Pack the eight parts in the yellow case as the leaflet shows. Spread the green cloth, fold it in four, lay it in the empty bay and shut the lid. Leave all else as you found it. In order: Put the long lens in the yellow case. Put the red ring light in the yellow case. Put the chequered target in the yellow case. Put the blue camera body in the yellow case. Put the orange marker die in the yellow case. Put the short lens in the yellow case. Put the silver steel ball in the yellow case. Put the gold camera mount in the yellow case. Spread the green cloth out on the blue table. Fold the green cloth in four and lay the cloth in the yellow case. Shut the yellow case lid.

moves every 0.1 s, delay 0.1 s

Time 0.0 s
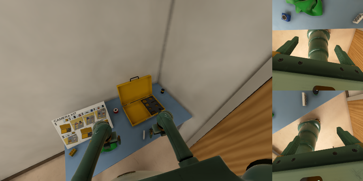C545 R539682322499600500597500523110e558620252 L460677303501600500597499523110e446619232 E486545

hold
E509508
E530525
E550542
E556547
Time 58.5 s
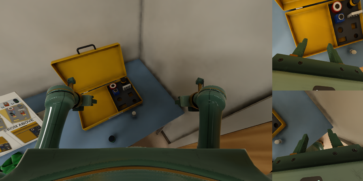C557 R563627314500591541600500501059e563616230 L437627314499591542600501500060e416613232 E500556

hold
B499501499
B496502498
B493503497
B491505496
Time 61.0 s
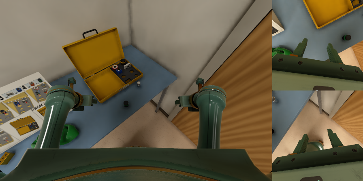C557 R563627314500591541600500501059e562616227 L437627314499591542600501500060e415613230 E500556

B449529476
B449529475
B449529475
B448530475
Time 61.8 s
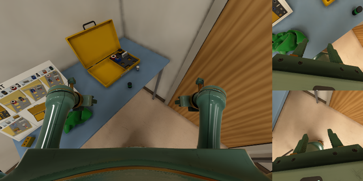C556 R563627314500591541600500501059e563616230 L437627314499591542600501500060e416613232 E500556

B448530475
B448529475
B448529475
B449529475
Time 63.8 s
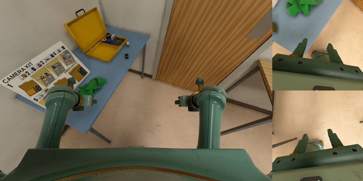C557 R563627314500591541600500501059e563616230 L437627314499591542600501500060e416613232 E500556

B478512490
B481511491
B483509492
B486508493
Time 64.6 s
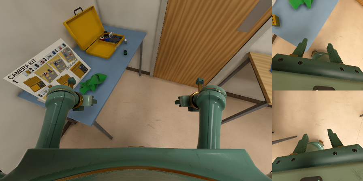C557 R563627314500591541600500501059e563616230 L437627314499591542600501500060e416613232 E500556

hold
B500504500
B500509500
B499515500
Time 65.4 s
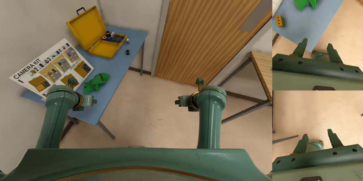C556 R563627314500591541600500501059e561616230 L437627314499591542600501500060e414613232 E500556

B498537500
B499540500
B499543500
B498547500
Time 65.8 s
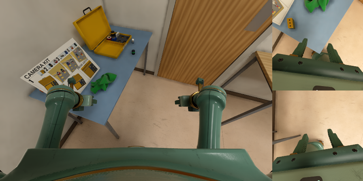C556 R563627314500591541600500501059e563616230 L437627314499591542600501500060e416613232 E500556

B498550500
B499552500
B499553500
B498555500
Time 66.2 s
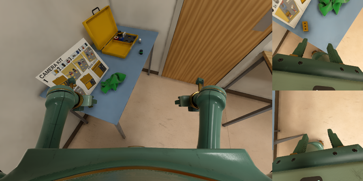C556 R563627314500591541600500501059e563616230 L437627314499591542600501500060e416613232 E500556

B498556500
B498556500
B498556500
B498557500
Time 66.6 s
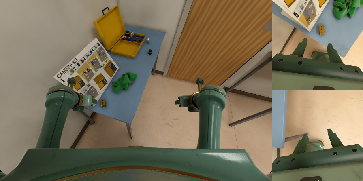C556 R563627314500591541600500501059e560616230 L437627314499591542600501500060e413613232 E500556

B499556500
B499554500
B498552500
B498551500
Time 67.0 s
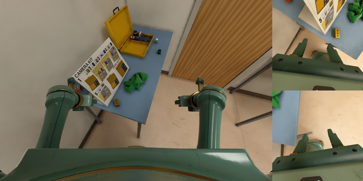C557 R563627314500591541600500501059e563616230 L437627314499591542600501500060e416613232 E500556

B499548500
B499545500
B498542500
B499539499
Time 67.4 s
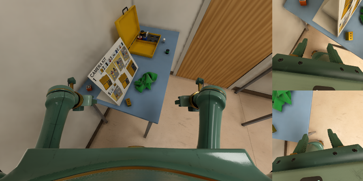C557 R563627314500591541600500501059e563616230 L437627314499591542600501500060e416613232 E500556

B499535499
B499530500
B499526500
B499521500
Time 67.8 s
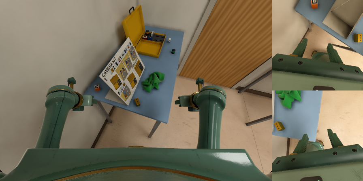C557 R563627314500591541600499501059e562616230 L437627314499591542600501500060e415613232 E500556

B499516500
B500512500
B500507500
hold
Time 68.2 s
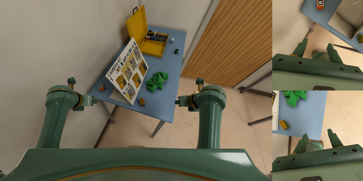C556 R563627314500591541600500501059e563616230 L437627314499591542600501500060e416613232 E500556

hold
L499505511502498500500
L496513524504496501500
L494521537506493501500
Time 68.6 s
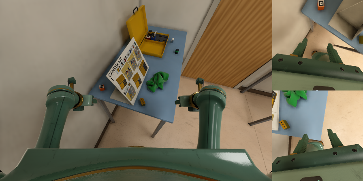C556 R563627314500591541600500501059e563616230 L437628316499590543600501501060e415613233 E500556

L494525546509491501500
L493528551510490501500
L492529553510490501500
L492528551510491501500
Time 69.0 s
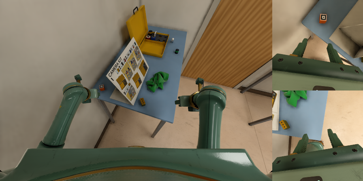C557 R563627314500591541600500501059e563616230 L434640337491585552599501515060e417612244 E500556

L493525547510491501497
L495519537508493501500
L497513526506495501500
L498507513
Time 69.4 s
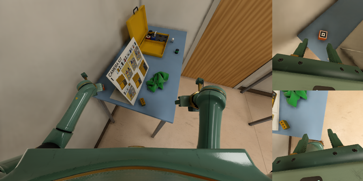C557 R563627314500591541600500501059e563616230 L432650355483578560596501527057e421611253 E500556

L499502504
L500499500501500500500e496499500
L500499500
hold
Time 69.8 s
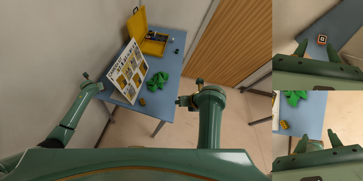C557 R563627314500591541600500501059e563616230 L431651357482577561596500528057e420611254 E500556

L500501501
L501505507
L503509514
L504513520500499500500
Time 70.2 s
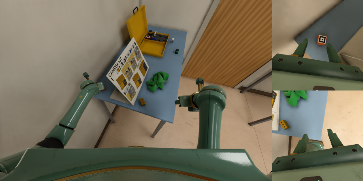C556 R563627314500591541600500501059e563616230 L432652359482577562596500528057e420610255 E500556

L504515521
L503517517
L502518511
L501518505
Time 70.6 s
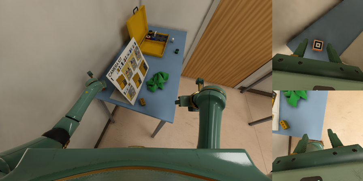C557 R563627314500591541600500501059e563616230 L433658367481577561596500529057e424608264 E500556

L501516501
L501510499
hold
hold
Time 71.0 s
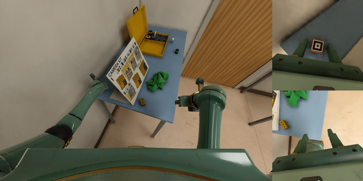C557 R563627314500591541600500501059e563616230 L434665368481577562596500529057e426607266 E500556

L500499500500500500460
L499500500500500500460
L500500500500500500460
L500500499500500500490
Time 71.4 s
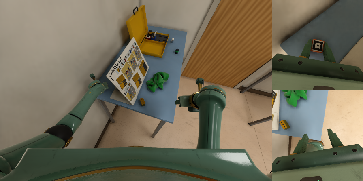C557 R563627314500591541600500501059e563616230 L433665368481576562596500529033e426607266 E500556

L500500500500500500490
L500500500500500500490
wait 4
L499489498
L499478495
L495471483
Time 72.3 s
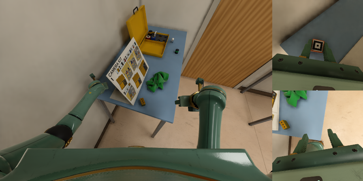C557 R563627314500591541600500501059e563616230 L433664368481577562596500529033e425608265 E500556

L493471470500500500500e483508470
L494470460500502500500
L498470455500505500500
L503470452500507500500
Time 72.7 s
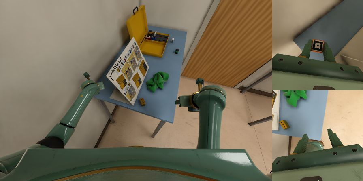C557 R563627314500591541600500501059e563616230 L431651357482577562596500528033e419611254 E500556

L507470452500509500500
L509470452499510500500e480497462
L510471453499511500500
L510473456500510500500
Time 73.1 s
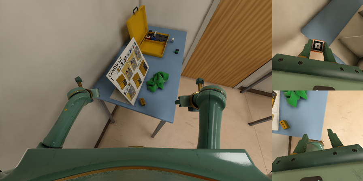C557 R563627314500591541600500501059e563616230 L433638337490576564599499516033e412611236 E500556

L509475460500509500500
L507480468499507501500
L505487477499505501500
L503494488500503500500
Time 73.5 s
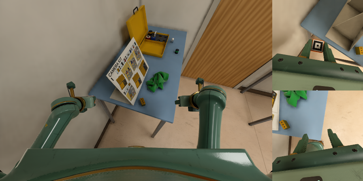C556 R563627314500591541600500501059e563616230 L437628320498577564600500503033e405608224 E500556

hold
hold
hold
hold
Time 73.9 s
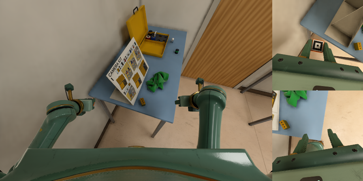C557 R563627314500591541600500501059e563616230 L438626317500577564600500500033e404607221 E500556

hold
B500498500
L500499500 B500493500
B500488500
B500482500
B501477500
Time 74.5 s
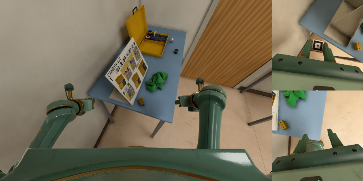C557 R563627314500591541600500501059e564616230 L438626317500577564600500500033e406607221 E500556

B501472499
B500468499
B500463500
B501459500
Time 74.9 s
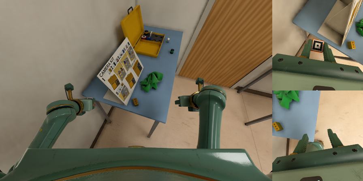C557 R563627314500591541600500501059e565616230 L438626317500577564600500500033e407607221 E500556

B501455499
B501452499
B501449499
B500446499
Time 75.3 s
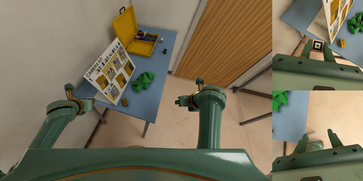C557 R563627314500591541600500501059e563616230 L438626317500577564600500500033e404607221 E500556

B500444500
B501442500
B501441499
B501440499
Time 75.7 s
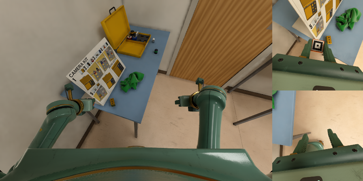C556 R563627314500591541600500501059e563616230 L438626317500576564600500500033e404607221 E500556

B501440499
B501440499
B501440499
B501442499
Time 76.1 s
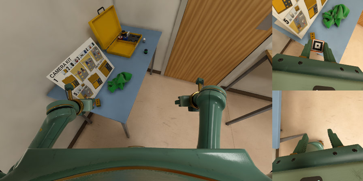C556 R563627314500591541600500501059e563616230 L438626317500577564600500500033e404607221 E500556

B501444500
B501446500
B501447499
B500451499
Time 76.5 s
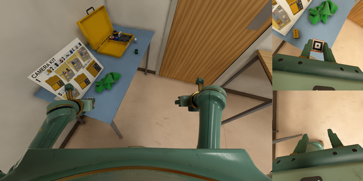C557 R563627314500591541600500501059e563616230 L438626317500577564600500500033e404607221 E500556

B500454499
B501458500
B501462500
B500466499
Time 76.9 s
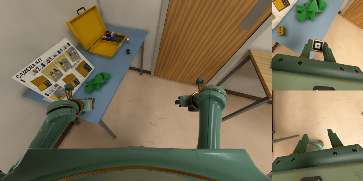C556 R563627314500591541600500501059e563616230 L438626317500576564600500500033e404607222 E500556

B500471499
B501476500
B501481500
B500485500
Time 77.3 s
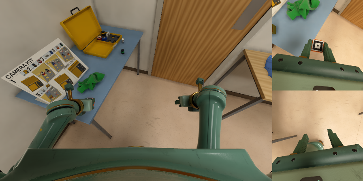C556 R563627314500591541600500501059e564616230 L438626317500576564600500500033e405607221 E500556

B500491500
hold
B501499500
B502499501
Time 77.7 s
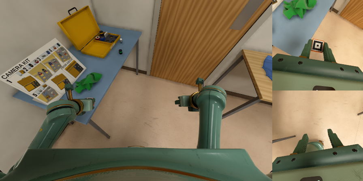C556 R563627314500591541600500501059e562616230 L437626317500577564600500500033e404607221 E500556

B504499502
B505498502
B507497503
B509497504
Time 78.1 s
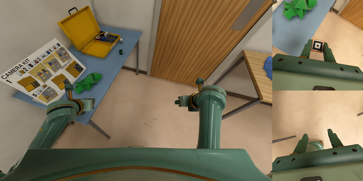C557 R563627314500591541600500501059e563616231 L438626317500577564600500500033e404607222 E500556

B510497505
B512496505
B513495506
B515494507
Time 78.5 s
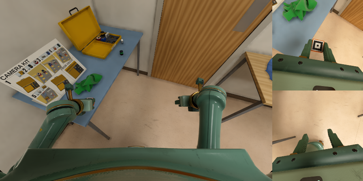C556 R563627314500591541600500501059e563616231 L438626317500576564600500500033e405607222 E500556

B517494507
B518493508
B519493509
B521492509
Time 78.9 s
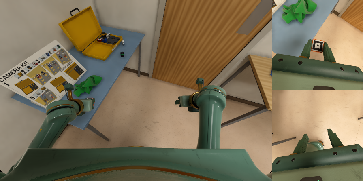C557 R563627314500591541600500501059e563616230 L438626317500577564600500500033e404607221 E500556

B522492510
B523491511
B525491511
B526490512
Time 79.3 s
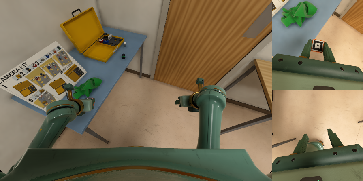C557 R563627314500591541600500501059e563616230 L438626317500577564600500500033e404607221 E500556

B527490512
B529489513
B530489513
B531489514
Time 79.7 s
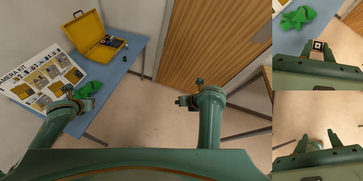C556 R563627314500591541600500501059e563616230 L438626317500576564600500500033e404607221 E500556

B532489514
B533488515
B533487515
B534487515
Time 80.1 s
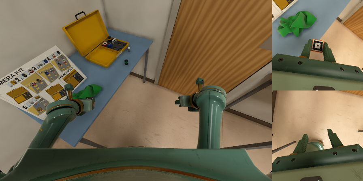C556 R563627314500591541600500501059e563616230 L438626317500577564600500500033e404607221 E500556

B536487516
B537487517
B537487517
B537486517
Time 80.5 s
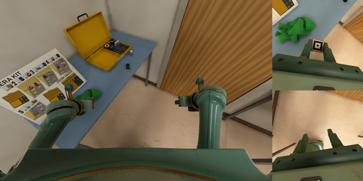C557 R563627314500591541600500501059e563616230 L438626317500577564600500500033e404607221 E500556

B538486517
B539486517
B539486517
B539485518
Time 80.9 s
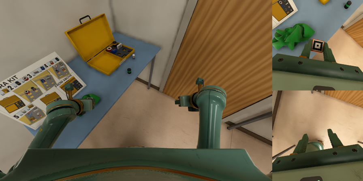C557 R563627314500591541600500501059e564616232 L438626317500577564600500500033e405607223 E500556

B540485518
B541485518
B540486518
B540486518
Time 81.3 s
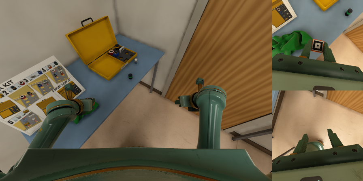C556 R563627314500591541600500501059e563616230 L438626317500576564600500500033e404607221 E500556

B541485518
B541485518
B541485518
B540485518
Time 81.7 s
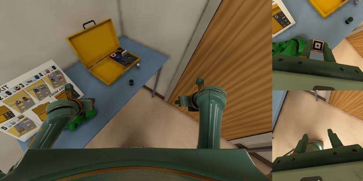C556 R563627314500591541600500501059e563616230 L438626317500577564600500500033e404607221 E500556

B540486518
B540486518
B540485518
B539485517
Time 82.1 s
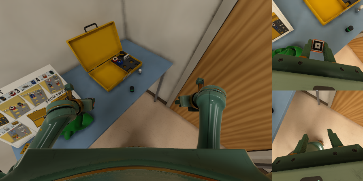C557 R563627314500591541600500501059e564616232 L438626317500577564600500500033e405607223 E500556

B539486517
B538487517
B537487517
B537486517
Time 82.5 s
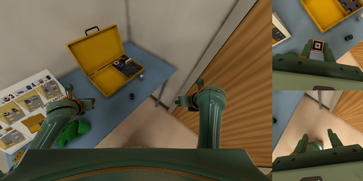C557 R563627314500591541600500501059e564616232 L438626317500577564600500500033e405607222 E500556

B536486516
B536487516
B535488516
B534488515
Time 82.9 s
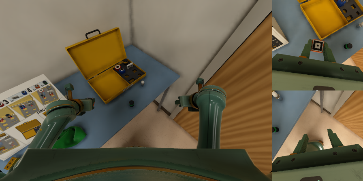C556 R563627314500591541600500501059e563616232 L438626317500577564600500500033e405607223 E500556

B532488514
B532488514
B531488514
B530489514
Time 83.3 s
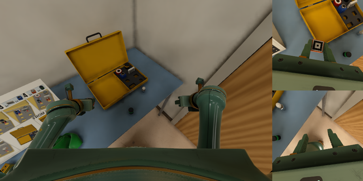C556 R563627314500591541600500501059e563616230 L438626317500577564600500500033e404607221 E500556

B529490513
B527490512
B526490512
B525491511
